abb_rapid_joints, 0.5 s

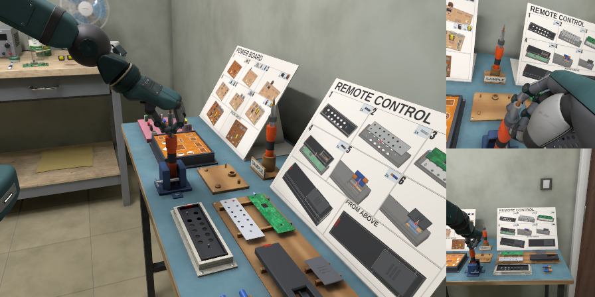R joints -17 -4 126 16 36, 507 171 159, 7 39 -92, 98 -18 0, 3, tips 11 36 122, 30 62 126, 5 46 120. Torso joints 492. Base. Camera 614 -568 431, 2 92 -40, 100 -1 2
MoveAbsJ [-17.2,-4.4,125.9,15.7,35.6], vmax, fine, tool0;
g_MoveTo 2.9;
Set_thumb [11.3,36.4,122.0];
Set_index [30.2,62.3,125.7];
Set_middle [5.5,46.3,119.5];
Set_torso [492.5];
Set_base [0.0,0.0,0.0];

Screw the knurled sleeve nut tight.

MoveAbsJ [-17.4,-4.5,126.0,15.4,35.7], vmax, fine, tool0;
g_MoveTo 33.8;
Set_thumb [15.0,25.3,124.0];
Set_index [24.5,69.2,125.3];
Set_middle [6.7,80.1,125.9];
